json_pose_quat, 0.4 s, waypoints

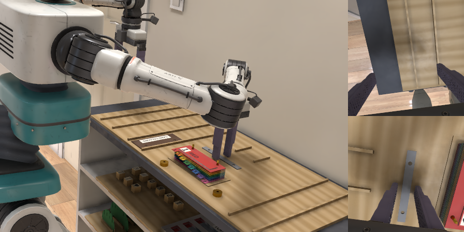R 501 -245 824, 0 1 -100, -100 -1 0, 35. L 410 179 953, 0 0 -100, 0 -100 0, 128. Base. Camera -401 -1131 1399, 58 73 -35, 80 -58 11
{"right": {"position": [0.501, -0.245, 0.824], "rotation": [0.002, -0.711, 0.703, 0.002], "gripper": 0.035}, "left": {"position": [0.410, 0.179, 0.953], "rotation": [0.000, 1.000, 0.001, 0.000], "gripper": 0.128}, "base": [0.000, 0.000, 0.000]}

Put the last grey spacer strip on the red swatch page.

{"right": {"position": [0.500, -0.245, 0.821], "rotation": [0.002, -0.708, 0.706, 0.000], "gripper": 0.012}}
